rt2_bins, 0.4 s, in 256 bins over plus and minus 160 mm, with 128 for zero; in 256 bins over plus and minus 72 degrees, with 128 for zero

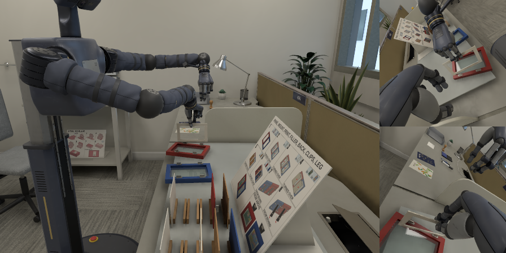R 461 275 168, -1 17 -99, 19 97 16, 0, tips 14 40 125, 24 50 125, 6 54 125, -10 43 56, -22 42 51. L 503 445 266, 0 0 -100, -16 99 0, 32, tips 15 -23 124, 24 -70 125, 7 -71 126, -10 -40 66, -21 -39 59. Base. Camera 600 -990 541, -11 95 -29, 99 11 -1

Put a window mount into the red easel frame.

0 126 128 117 129 133 114 255 128 128 128 128 128 128 128 128 128 128 128 128 128 128 128 128 128 128 128 128 128 170 128 128 128 128 128 128 128 128 128 128 128 128 128 128 128 128 128 128
